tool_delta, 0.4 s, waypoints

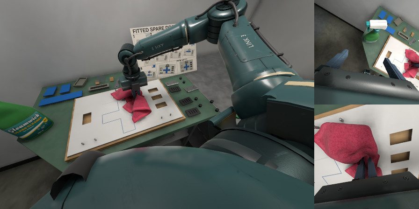R -103 376 376, 0 100 1, 93 0 37, 9. L -448 108 81, -30 88 36, 78 1 63, 105. Base. Head -31 49. Camera 417, 0 76 65, 100 0 0

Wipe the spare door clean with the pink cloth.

R524567503499499501496 L500501500500500500500 B500500500
